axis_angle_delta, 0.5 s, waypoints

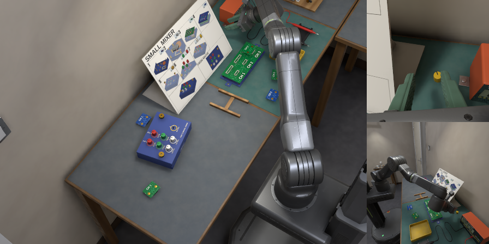R 662 -546 95, 78 22 -59, 28 -96 0, 36. Base. Camera -75 752 1652, 34 -41 -85, -83 -56 -6

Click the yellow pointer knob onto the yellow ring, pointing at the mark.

position: 3.4 -1.1 -5.0; rotation: 0.16 -0.14 -0.98 6.3
base: 0.0 0.0 0.0
